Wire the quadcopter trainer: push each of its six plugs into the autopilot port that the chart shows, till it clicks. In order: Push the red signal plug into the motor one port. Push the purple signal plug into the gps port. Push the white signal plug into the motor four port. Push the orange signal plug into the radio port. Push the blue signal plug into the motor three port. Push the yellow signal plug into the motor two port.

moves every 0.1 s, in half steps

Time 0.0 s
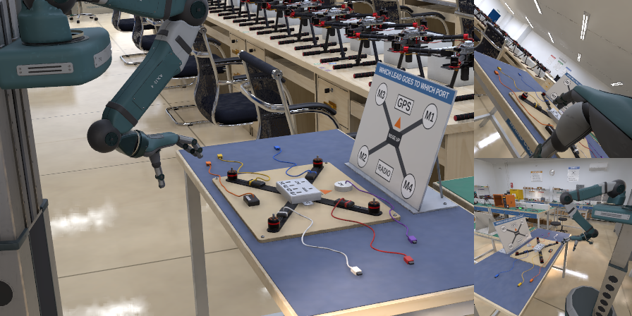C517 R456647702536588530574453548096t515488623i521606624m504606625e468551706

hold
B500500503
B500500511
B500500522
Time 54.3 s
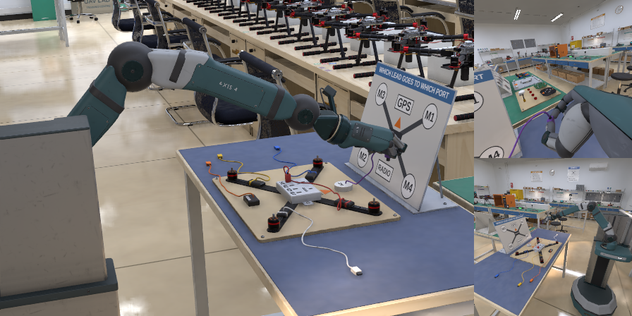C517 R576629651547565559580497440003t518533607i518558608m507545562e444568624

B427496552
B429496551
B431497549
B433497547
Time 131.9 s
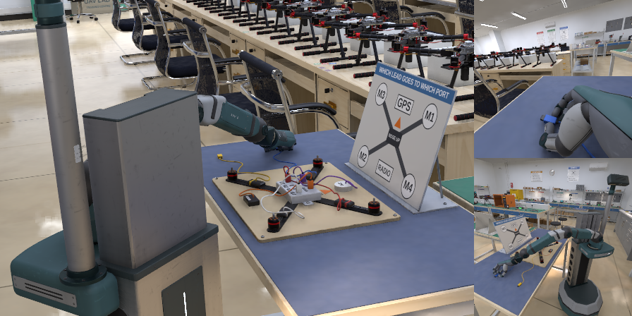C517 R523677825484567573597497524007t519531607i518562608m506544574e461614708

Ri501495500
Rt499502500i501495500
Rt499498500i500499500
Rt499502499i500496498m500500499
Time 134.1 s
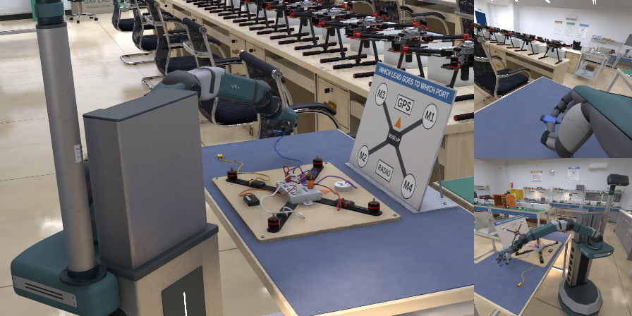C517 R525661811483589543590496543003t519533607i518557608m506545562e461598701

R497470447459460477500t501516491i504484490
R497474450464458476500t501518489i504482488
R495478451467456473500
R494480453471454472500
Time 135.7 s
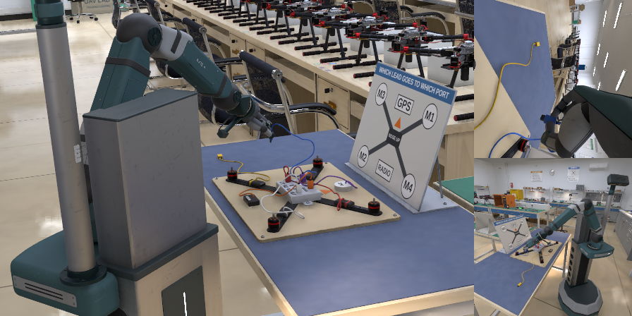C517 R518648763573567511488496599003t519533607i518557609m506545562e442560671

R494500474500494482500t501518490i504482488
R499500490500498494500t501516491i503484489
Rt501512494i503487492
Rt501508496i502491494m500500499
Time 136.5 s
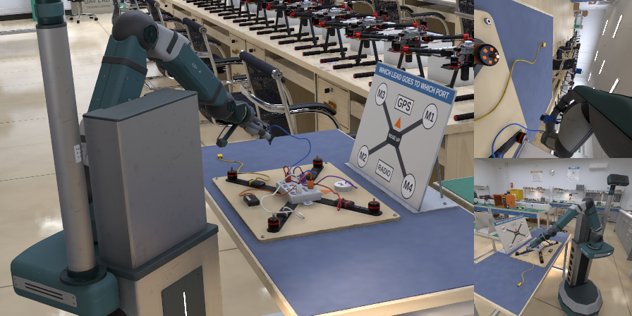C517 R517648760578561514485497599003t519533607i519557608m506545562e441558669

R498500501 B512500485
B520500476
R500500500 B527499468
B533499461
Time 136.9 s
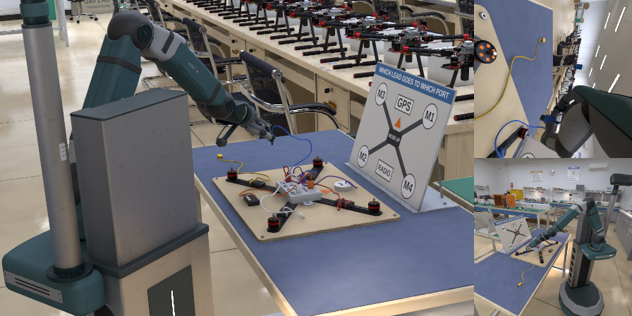C517 R519648758579561508492497600003t519533607i519557608m506545563e437558673

B538498456
B544498449
R500500500 B550497443
B555497437
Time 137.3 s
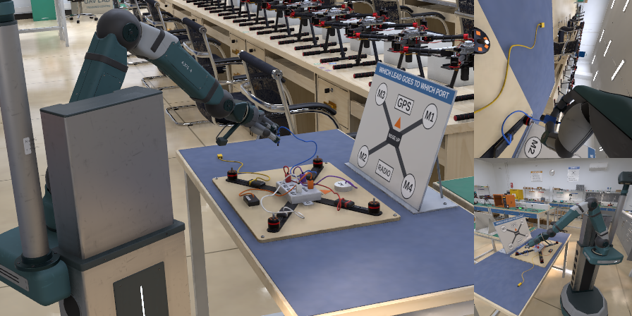C517 R523648756579561498505497600003t519533607i519557608m506545563e430558683

B559496432
R502500499500500500500 B563496428
B566495425
B568495422
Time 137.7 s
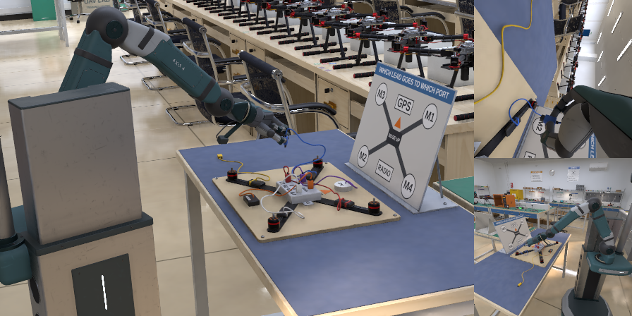C517 R528648749577561479529497596003t519533607i519557608m506545563e421558700

B570495420
B571494419
B572494417
B572494419
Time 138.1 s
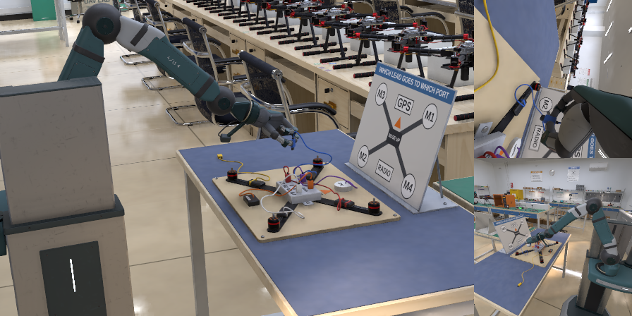C517 R532648741569561461552497586003t519533607i519557608m506545563e416558720

B572494419
B570494420
B568495423
B566495426
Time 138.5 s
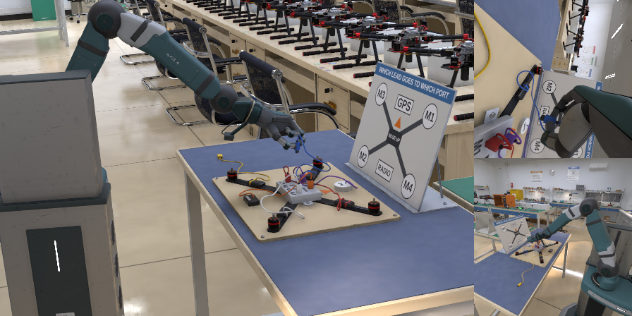C517 R534648733557561445571497571003t519533607i519557608m506545563e416558741

B563495429
B558496434
B554496439
R502500499 B549496443
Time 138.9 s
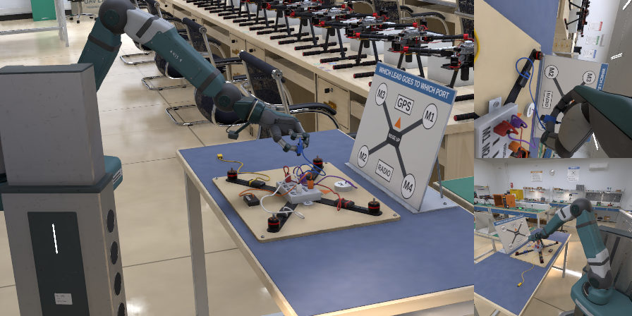C517 R534648728546561436583497556003t519533607i519557608m506545563e420558758

B544497450
R500500500 B539498459
B533498465
B526498471
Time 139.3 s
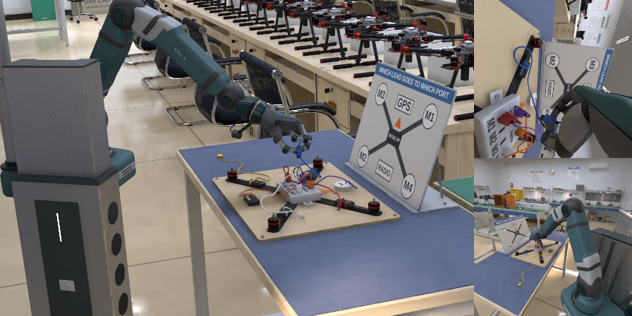C517 R533648722535561429591497542003t519533607i519557608m506545563e425558769

B519499480
R500500500 B513499489
B506499495
R500500500
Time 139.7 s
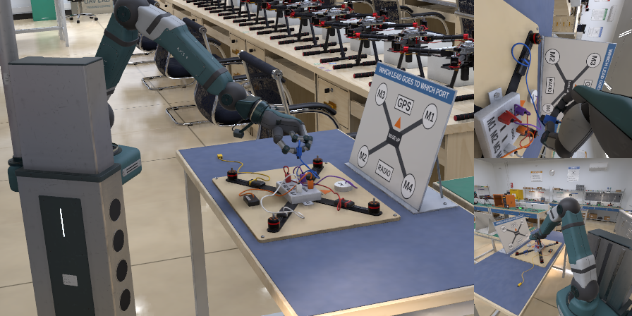C517 R533648722532561427592497538003t519533607i519557608m506545563e427558773

hold
hold
hold
hold
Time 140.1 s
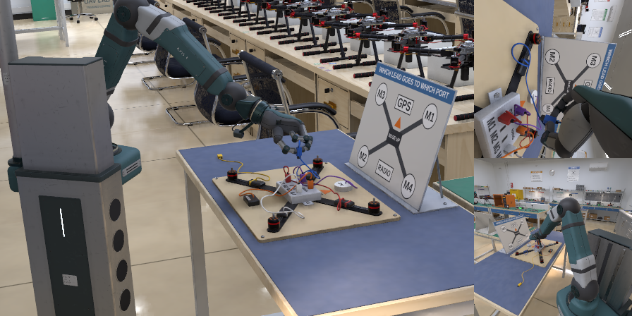C517 R533648722532561428592497538003t519533607i519557608m506545563e427558773

hold
hold
hold
R506506474500506494500 B500500500
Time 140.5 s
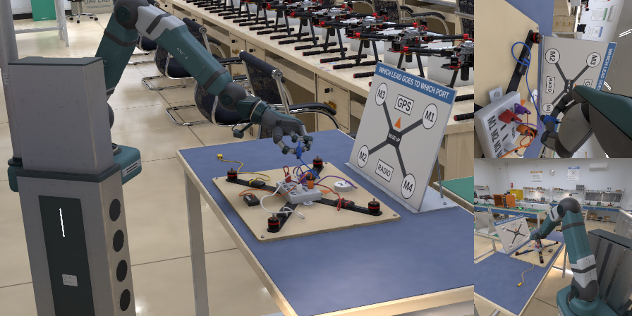C517 R533648721532561427592497538003t519533607i519557608m506545563e427558773

R508516448502512490500
R493538440499512493500
R474552448496510498500
R473554465t501510495i502489493
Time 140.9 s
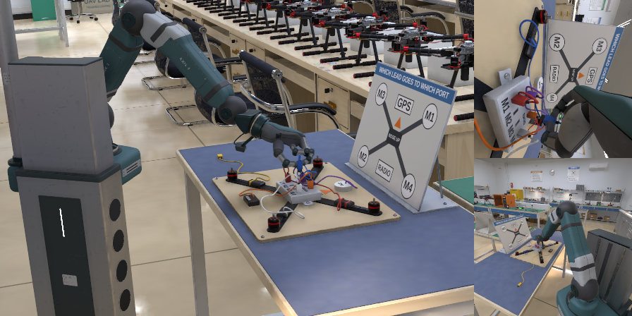C517 R531655710529559425595493531003t519533607i519557608m506545563e432562768

R483548483t501508496i501490494
R491530492498502501500
Rt500509496i501490495
Rt499509496
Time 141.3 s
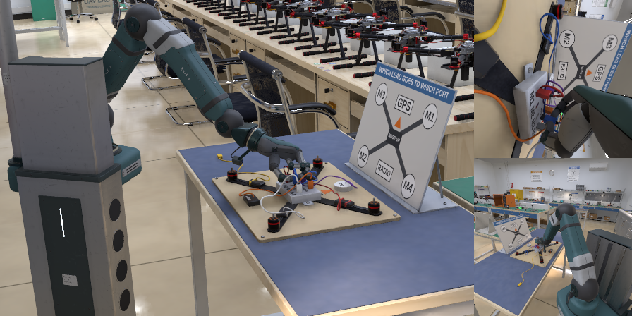C517 R529662708528559424595493530003t519533607i518557608m506545563e435565765

R500500500
hold
hold
R500504500502502496500
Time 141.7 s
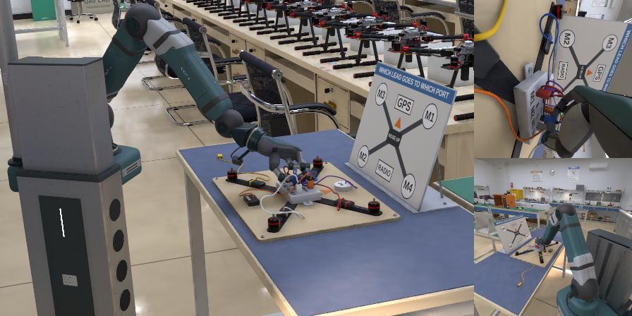C517 R529662708528559424595493529003t518533607i519557609m506545563e435565765

R498506501502502493500
R498508501500502494500
R500510500
R500510500
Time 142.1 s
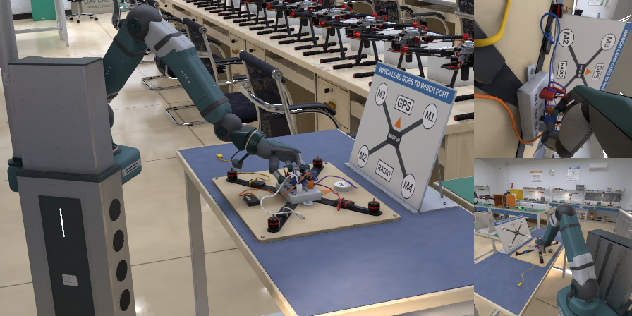C517 R529663708529558424595490528003t518533607i519557609m506545563e436566764

R500508500
Rt501510495i502489494
Rt501512494i502487493
Rt501513493i502486491
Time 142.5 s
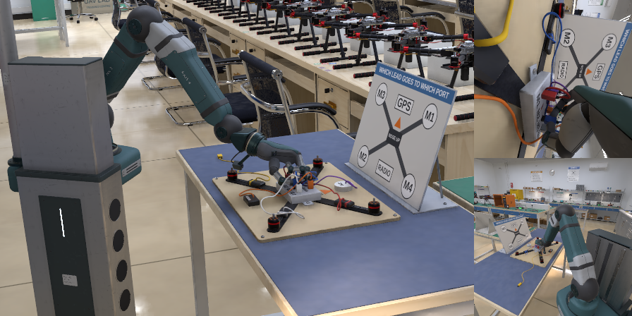C517 R529664708529558424595489528003t517534606i520557609m506545563e436566764

Rt502515492i502484490
Rt502517491i501483489
R497504500t503518489i502481487
R499506498
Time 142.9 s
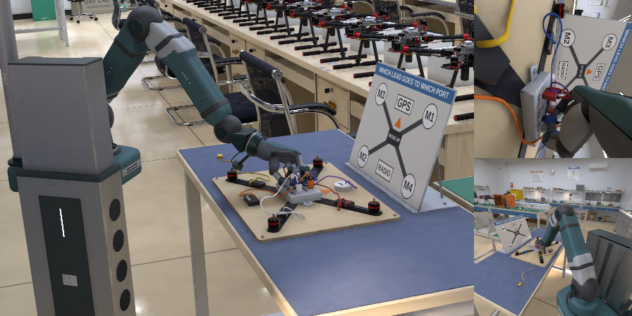C517 R529664708529558424595490528002t517534606i518557609m506545563e436566764

R499508498
R497510500t503518490
R497512500
R497516500
